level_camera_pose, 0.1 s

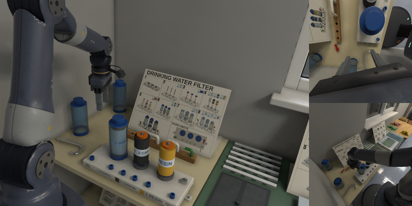R -175 464 887, 1 100 -1, -13 -1 -99, 62. Base. Camera 686, 3 45 89, 100 -6 0
R456616472501600499487499401062 B500500500

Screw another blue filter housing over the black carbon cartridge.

R451616477500600500521500402062
